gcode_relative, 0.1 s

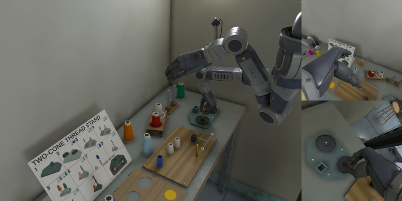R 471 -214 71, 36 10 -93, -90 -24 -37, 5, tips 14 36 124, 24 57 125, 6 55 124, -10 42 56, -22 41 51. L 452 120 452, 44 -41 -80, -73 -69 -4, 96, tips 15 12 123, 21 -106 124, 4 -106 125, -13 -107 122, -28 -104 102. Base. Camera 78 919 865, 47 -71 -53, -84 -54 -2

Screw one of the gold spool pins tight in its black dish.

T1 G91 G1 X0.0 Y0.0 Z0.0 A0.0 B0.0 C0.0 S8.4
T1 M100 (thumb) -0.1 -1.6 0.1
T1 M100 (index) 0.2 2.3 0.0
T1 M100 (middle) 0.0 2.1 0.0
